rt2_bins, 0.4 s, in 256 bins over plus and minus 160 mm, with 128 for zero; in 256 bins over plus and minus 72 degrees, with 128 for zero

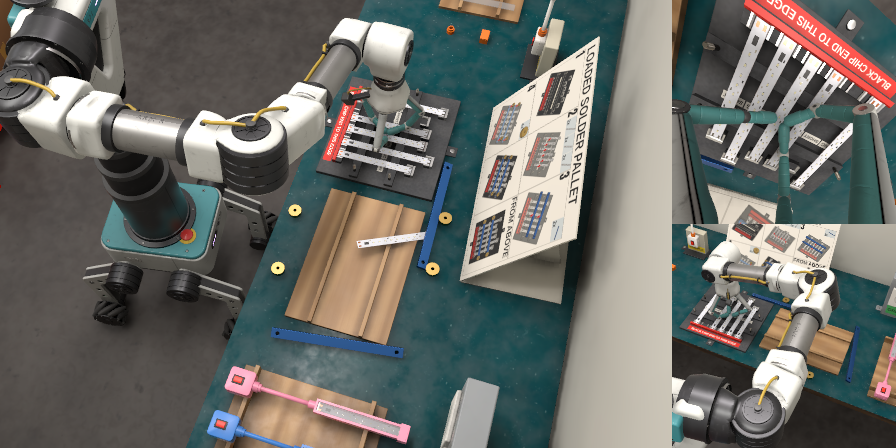R 604 54 -1, 1 0 -100, 15 99 0, 7, tips 0 -17 167, 6 3 168, -5 3 168. Base. Camera 674 -793 1253, -10 45 -89, 99 15 -4

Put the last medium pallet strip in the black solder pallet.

0 128 128 128 128 128 128 255 128 127 128 129 129 128 127 128 128 128 128 128
